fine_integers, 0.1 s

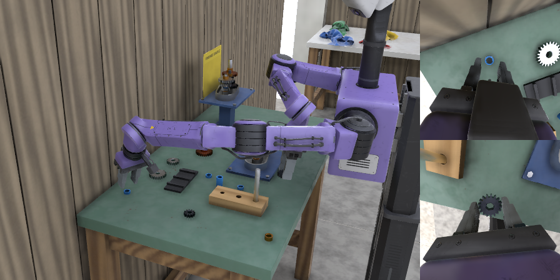R 256 153 87, 11 4 -99, 33 -94 0, 46. L 725 313 50, 30 -20 -93, -56 -83 0, 36. Base. Camera 96 1508 807, 26 -87 -42, -95 -30 2
25601,15273,8714,-30669,-5222,-1870,4624,72524,31327,4962,28530,-8788,5305,3555,0,0,0

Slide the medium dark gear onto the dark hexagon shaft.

26126,14467,11300,-31187,-1860,-1907,4124,72515,31328,4971,28532,-8789,5305,3555,1,0,0
